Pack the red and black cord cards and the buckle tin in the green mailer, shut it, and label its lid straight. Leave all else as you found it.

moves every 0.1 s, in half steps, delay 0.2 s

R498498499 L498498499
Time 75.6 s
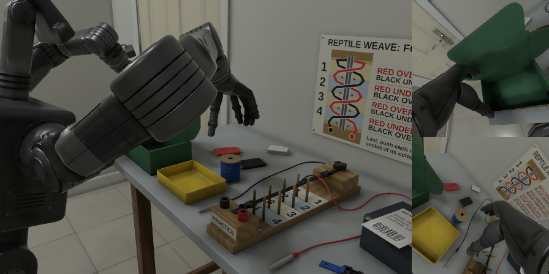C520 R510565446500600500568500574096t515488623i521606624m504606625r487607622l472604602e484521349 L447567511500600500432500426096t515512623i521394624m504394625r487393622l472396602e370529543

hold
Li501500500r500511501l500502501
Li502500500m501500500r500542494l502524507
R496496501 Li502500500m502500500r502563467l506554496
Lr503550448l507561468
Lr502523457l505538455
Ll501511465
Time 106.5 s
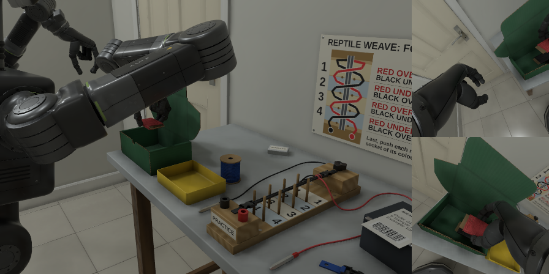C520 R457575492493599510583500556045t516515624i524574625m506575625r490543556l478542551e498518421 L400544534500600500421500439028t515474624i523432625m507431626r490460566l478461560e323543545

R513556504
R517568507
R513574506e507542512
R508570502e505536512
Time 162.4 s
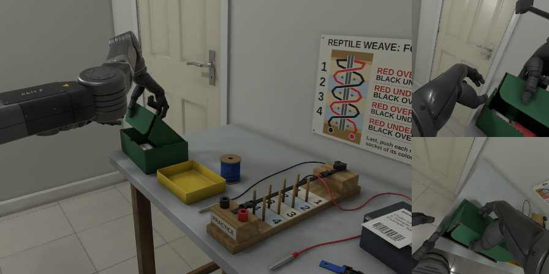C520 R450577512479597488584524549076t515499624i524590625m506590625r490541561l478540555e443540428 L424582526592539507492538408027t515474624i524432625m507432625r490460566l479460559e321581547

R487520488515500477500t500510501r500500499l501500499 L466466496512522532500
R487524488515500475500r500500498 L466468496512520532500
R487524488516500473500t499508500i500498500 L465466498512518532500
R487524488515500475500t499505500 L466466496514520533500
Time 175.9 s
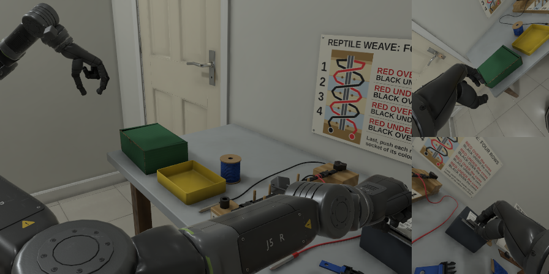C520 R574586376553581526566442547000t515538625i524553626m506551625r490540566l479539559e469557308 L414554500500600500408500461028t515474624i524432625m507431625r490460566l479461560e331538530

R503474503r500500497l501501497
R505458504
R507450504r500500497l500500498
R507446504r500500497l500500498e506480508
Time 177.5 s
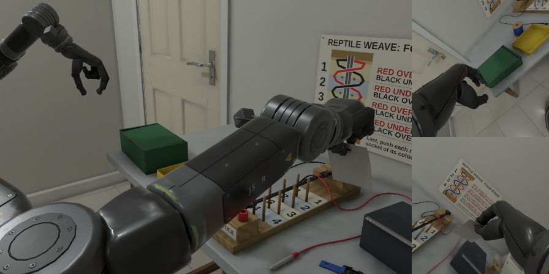C520 R554556391545577545548437561000t515540624i524551626m506550625r490542556l478542551e466550304 L414554500500600500408500461028t515474624i524432625m507431625r490460566l479461560e330538529

R401490561509458498500e495504495
R401490563509458496500
R401490563509458496500
R401490561507460496500
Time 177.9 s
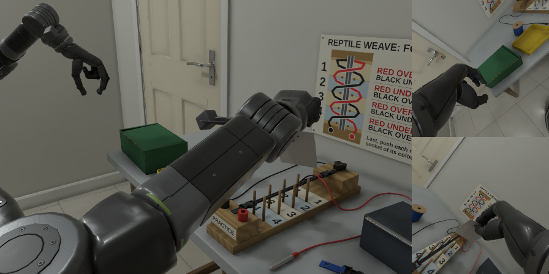C520 R535554404532573560528432568000t515540624i524551626m506550625r490542556l478542551e464551301 L414554500500600500408500461028t515474624i524432625m507431625r490460566l479461560e331538530

R403490562507460498500
R401490563509460498500
R403490562509460496500
R403490562509460496500e523520536
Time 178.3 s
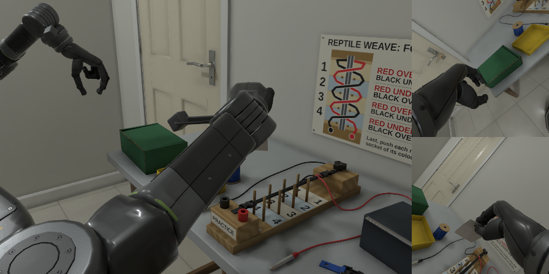C520 R512552419513569571505428569000t515540624i524551626m506550625r490542556l478542551e466555305 L414554500500600500408500461028t515474624i524432625m507431625r490460566l479461560e331538530

R405490563509460496500e527520545
R405490563507460496500e529522552
R406490561507460498500e529526558
R416490553507464498500e526524555
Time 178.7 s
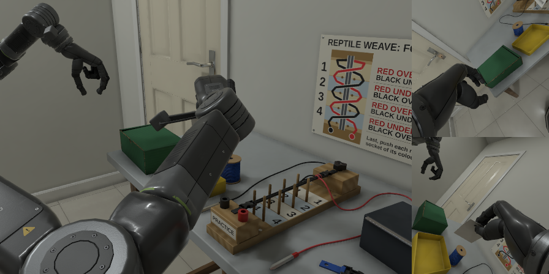C520 R495551430497565576487424564000t515540624i524551626m506550625r490542556l478542551e470558310 L414554500500600500408500461028t515474624i524432625m507431625r490460566l479461560e331538530

R436492542507474498500
R459494526504484499500
R481496509
R494498500500498500500
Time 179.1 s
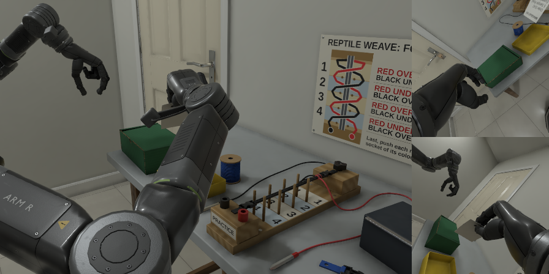C520 R479549440481562576472422556000t515540624i524551626m506550625r490542556l478542551e475563321 L414554500500600500408500461028t515474624i524432625m507431625r490460566l479461560e331538530

R499498498
hold
hold
hold
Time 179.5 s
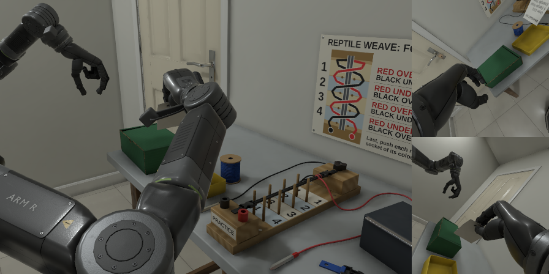C520 R478549441480562576471422555000t515540624i524551626m506550625r490542556l478542551e476563323 L414554500500600500408500461028t515474624i524432625m507431625r490460566l479461560e330538529

hold
R501498498
hold
hold
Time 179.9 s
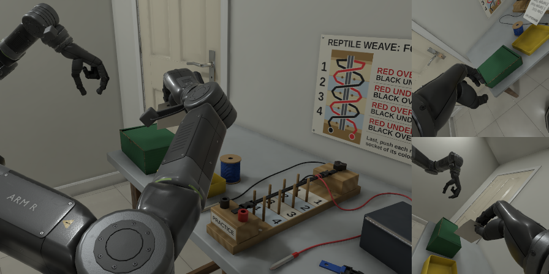C520 R478549441480562576471422555000t515540624i524551626m506550625r490542556l478542551e476563323 L414554500500600500408500461028t515474624i524432625m507431625r490460566l479461560e330538530

hold
B499503499
B497513498
B494527496
R490496506 B491541494
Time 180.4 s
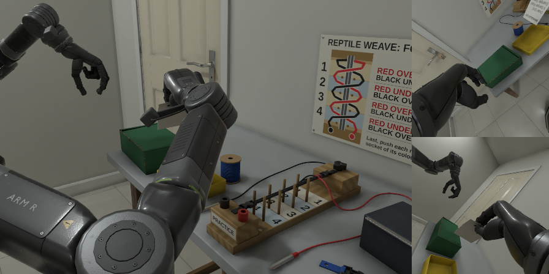C520 R478549441480561576471422555000t515540624i524551626m506550625r490542556l478542551e475563323 L414554500499600501408500461028t515474624i524432625m507431625r490460566l479461560e330538530

B488552492
B487558491
B486560491
Rm500495498r500501499 B487557491
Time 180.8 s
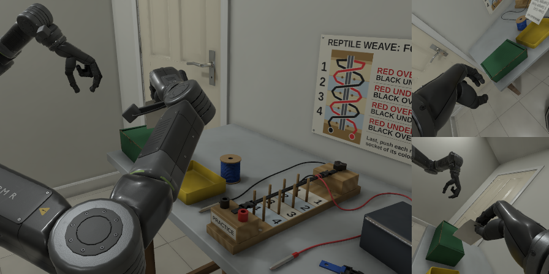C520 R465549452481562577472422556000t515540624i524551626m506550625r490542556l478542551e458563336 L402554513500600500407500463028t515474624i524432625m507431625r490460566l479461560e317538546

B489550492
B491540494
B494528496
B497514497
